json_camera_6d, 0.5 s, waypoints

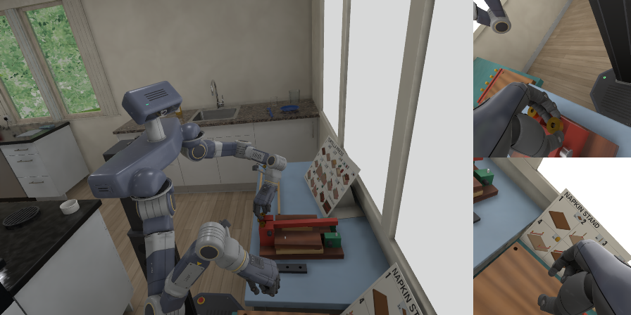R 78 360 723, 13 89 43, 99 -13 -2, 18, tips 15 24 125, 16 69 125, 7 44 74, -10 40 66, -22 39 59. L 116 250 1174, 13 89 44, 65 -41 64, 18, tips 16 -32 124, 24 -64 125, 6 -66 125, -10 -42 57, -22 -41 52. Base. Camera 887, -13 -89 -43
{"right": {"position": [0.078, 0.360, 0.723], "rotation": [-0.038, -0.429, 0.903, 0.991, -0.133, -0.021], "gripper": 0.018, "thumb": [0.015, 0.024, 0.125], "index": [0.016, 0.069, 0.125], "middle": [0.007, 0.044, 0.074], "ring": [-0.010, 0.040, 0.066], "little": [-0.022, 0.039, 0.059]}, "left": {"position": [0.116, 0.250, 1.174], "rotation": [-0.751, -0.200, 0.629, 0.648, -0.411, 0.642], "gripper": 0.018, "thumb": [0.016, -0.032, 0.124], "index": [0.024, -0.064, 0.125], "middle": [0.006, -0.066, 0.125], "ring": [-0.010, -0.042, 0.057], "little": [-0.022, -0.041, 0.052]}, "base": [0.000, 0.000, 0.000]}

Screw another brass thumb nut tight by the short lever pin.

{"right": {"position": [0.078, 0.361, 0.723], "rotation": [-0.038, -0.429, 0.902, 0.991, -0.134, -0.022], "gripper": 0.018, "thumb": [0.015, 0.023, 0.125], "index": [0.016, 0.069, 0.125], "middle": [0.007, 0.044, 0.074], "ring": [-0.010, 0.040, 0.066], "little": [-0.021, 0.039, 0.059]}, "left": {"position": [0.117, 0.250, 1.172], "rotation": [-0.106, -0.427, 0.898, 0.986, -0.162, 0.039], "gripper": 0.021, "thumb": [0.017, -0.031, 0.124], "index": [0.024, -0.066, 0.125], "middle": [0.006, -0.068, 0.125], "ring": [-0.009, -0.042, 0.057], "little": [-0.021, -0.040, 0.052]}, "base": [0.000, 0.000, 0.000]}
